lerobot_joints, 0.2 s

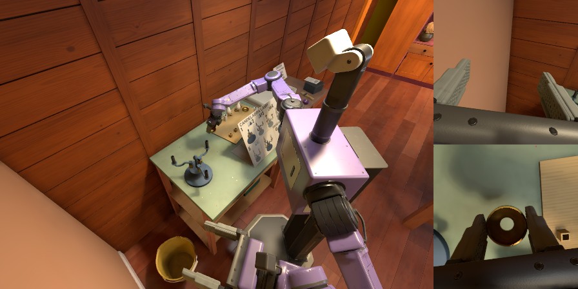R joints 86 91 78 114 45 79 39, 455 -472 140, 26 -17 -95, -54 -84 0, 53. L joints 145 120 77 138 79 55 -17, 432 363 546, 94 -34 -7, -35 -93 -13, 94. Torso joints 835. Base. Camera 380 496 1001, 3 -69 -72, -100 -1 -4
{"right_j1.pos": 86.2, "right_j2.pos": 91.1, "right_j3.pos": 78.4, "right_j4.pos": 113.5, "right_j5.pos": 45.2, "right_j6.pos": 78.8, "right_j7.pos": 38.9, "right_grip.pos": 57, "left_j1.pos": 144.8, "left_j2.pos": 119.8, "left_j3.pos": 77.1, "left_j4.pos": 137.6, "left_j5.pos": 79.4, "left_j6.pos": 54.9, "left_j7.pos": -17.0, "left_grip.pos": 100, "t1.pos": 835.4, "forward.pos": 0.0, "left.pos": 0.0, "turn_left.pos": 0.0}

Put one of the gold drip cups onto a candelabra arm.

{"right_j1.pos": 88.7, "right_j2.pos": 81.9, "right_j3.pos": 79.5, "right_j4.pos": 111.1, "right_j5.pos": 46.6, "right_j6.pos": 82.5, "right_j7.pos": 35.9, "right_grip.pos": 53, "left_j1.pos": 144.9, "left_j2.pos": 119.8, "left_j3.pos": 77.1, "left_j4.pos": 137.6, "left_j5.pos": 79.5, "left_j6.pos": 54.9, "left_j7.pos": -17.0, "left_grip.pos": 100, "t1.pos": 835.4, "forward.pos": 0.0, "left.pos": 0.0, "turn_left.pos": 0.0}
